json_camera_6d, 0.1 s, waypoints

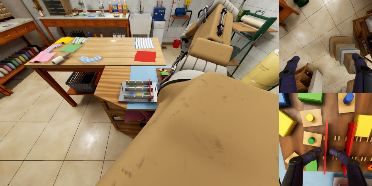R 310 -167 765, 0 64 77, 0 77 -64, 18, tips 0 -18 146, 0 17 146. L -442 306 38, 0 64 77, 50 -67 55, 126, tips 0 75 146, 0 -74 147. Base. Head -60 50. Camera 565, 0 -64 -77
{"right": {"position": [0.310, -0.167, 0.765], "rotation": [1.000, 0.000, 0.004, 0.002, 0.768, -0.641], "gripper": 0.018, "thumb": [0.000, -0.018, 0.146], "index": [0.000, 0.017, 0.146]}, "left": {"position": [-0.442, 0.306, 0.038], "rotation": [-0.866, -0.384, 0.321, 0.501, -0.665, 0.554], "gripper": 0.126, "thumb": [0.000, 0.075, 0.146], "index": [0.000, -0.074, 0.147]}, "base": [0.000, 0.000, 0.000], "head": [-1.045, 0.874]}

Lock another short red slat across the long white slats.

{"right": {"position": [0.312, -0.148, 0.789], "rotation": [1.000, -0.001, 0.003, 0.003, 0.769, -0.640], "gripper": 0.019, "thumb": [0.000, -0.018, 0.146], "index": [0.000, 0.018, 0.146]}, "left": {"position": [-0.442, 0.305, 0.038], "rotation": [-0.866, -0.385, 0.320, 0.501, -0.665, 0.554], "gripper": 0.126, "thumb": [0.000, 0.075, 0.146], "index": [0.000, -0.074, 0.147]}, "base": [0.000, 0.000, 0.000], "head": [-1.030, 0.873]}
